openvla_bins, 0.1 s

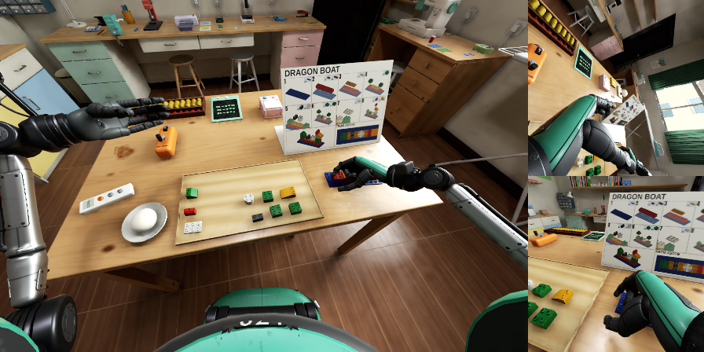R 236 14 556, -61 50 62, -16 -84 52, 24, tips 16 20 124, 16 74 125, 6 43 74, -10 40 65, -22 40 58. L -255 -148 379, 99 -10 -8, -2 51 -86, 96, tips 15 12 123, 21 -106 124, 4 -106 125, -13 -107 122, -28 -104 102. Base. Head -2 44. Camera 512, 0 -61 -79

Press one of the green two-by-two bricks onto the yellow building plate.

113 135 124 124 126 127 64 128 128 128 128 128 128 128 128 128 128 128 128 129 127 129 128 128 128 128 128 128 255 128 128 128 128 128 128 128 128 128 128 128 128 128 128 128 128 128 128 128 128
